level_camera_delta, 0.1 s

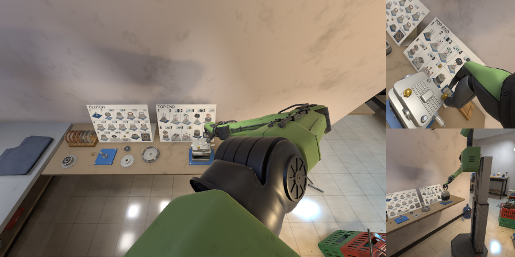R 92 677 430, -1 100 4, -37 -4 93, 14, tips 12 25 125, 15 65 126, 6 43 74, -10 40 66. Base. Head -49 54. Camera 893, 0 81 58, 100 0 0

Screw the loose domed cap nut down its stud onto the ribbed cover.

R483501483501500500496t504504500i500499500m500500500r499501500 E500500
